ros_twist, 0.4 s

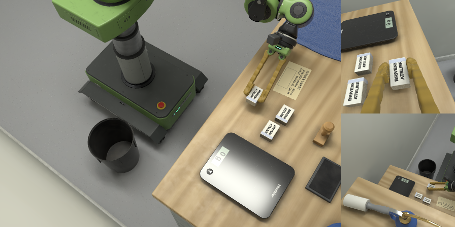R 760 -159 57, 0 -80 -60, -100 0 1, 30. Camera 946 -671 966, -35 31 -88, 80 59 -11

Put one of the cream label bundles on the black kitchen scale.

twist: {linear: {x: 0.064, y: -0.186, z: 0.057}, angular: {x: 0.00, y: -0.01, z: 0.00}}
gripper: {position: 0.000}
